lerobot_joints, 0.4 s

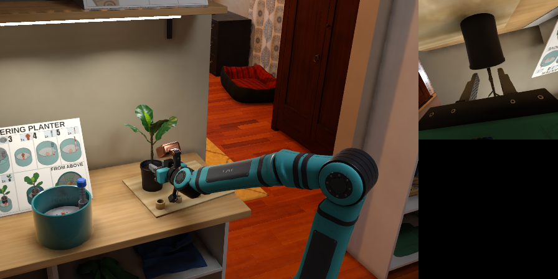R joints -2 -12 130 -132 25 139, 699 -45 973, 94 -28 -17, 28 96 0, 42. Camera -365 990 1779, 57 -71 -42, -77 -64 4
{"j1.pos": -2.3, "j2.pos": -12.0, "j3.pos": 130.0, "j4.pos": -132.3, "j5.pos": 25.1, "j6.pos": 138.7, "grip.pos": 38}

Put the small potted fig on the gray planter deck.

{"j1.pos": -2.3, "j2.pos": -11.7, "j3.pos": 129.9, "j4.pos": -132.8, "j5.pos": 25.4, "j6.pos": 139.1, "grip.pos": 38}
